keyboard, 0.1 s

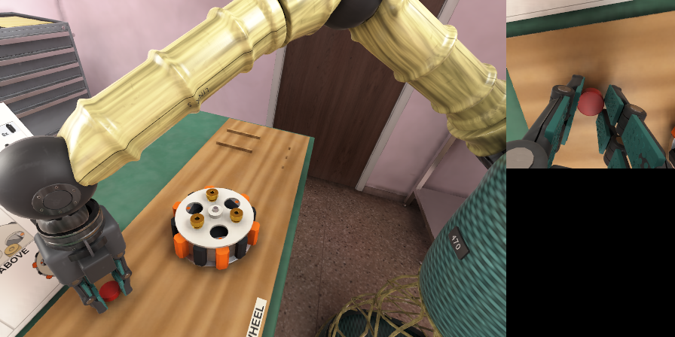R -195 412 197, 0 100 1, 67 -1 74, 27. Camera 463, 6 60 80, 99 -10 0

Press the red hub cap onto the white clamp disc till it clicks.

> d10 r18 w11 x26
